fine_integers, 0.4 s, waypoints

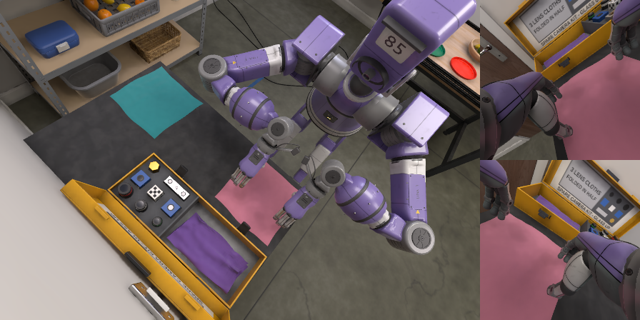R 435 -76 859, 1 1 -100, 100 0 1, 61, tips 15 9 124, 21 85 126, 4 85 125, -12 86 122. L 436 94 859, 2 0 -100, -100 0 -2, 62, tips 15 -8 124, 21 -85 125, 4 -85 125, -12 -86 122. Base. Camera 801 -24 1663, -44 -13 -89, -64 74 21
43483,-7642,85933,22241,22150,225,6146,1532,866,12447,2103,8524,12551,377,8500,12512,-1247,8566,12187,43646,9350,85888,-22075,22171,-262,6211,1463,-827,12445,2106,-8544,12505,394,-8532,12528,-1224,-8601,12185,0,0,0

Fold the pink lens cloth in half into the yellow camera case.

42676,-7585,85544,22249,22151,241,6156,1536,855,12446,2099,8544,12551,381,8519,12515,-1243,8585,12188,42857,9325,85488,-22097,22189,-192,6198,1470,-837,12447,2102,-8563,12505,398,-8551,12531,-1215,-8612,12113,-12,-22,0
